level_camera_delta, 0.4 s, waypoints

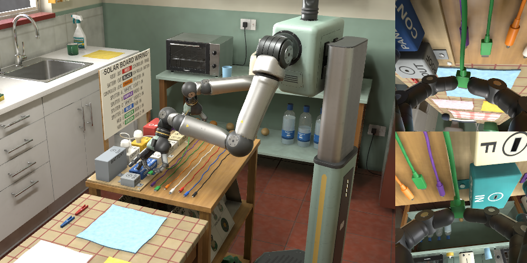R -5 867 2268, 12 88 46, -93 -6 35, 9, tips 0 -17 130, 23 78 145, 0 10 131, -23 78 145. L -182 878 1737, -28 88 -38, 85 5 -52, 10, tips 0 16 129, 23 -78 145, 0 -11 131, -23 -89 140. Base. Camera 947, 0 37 93, 100 -1 0

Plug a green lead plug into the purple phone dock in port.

R464506498494486499491t500514491i500501499m500480486r500500500 L462500518502506494490t500493496i500500500m500511494r500500500 B500500500
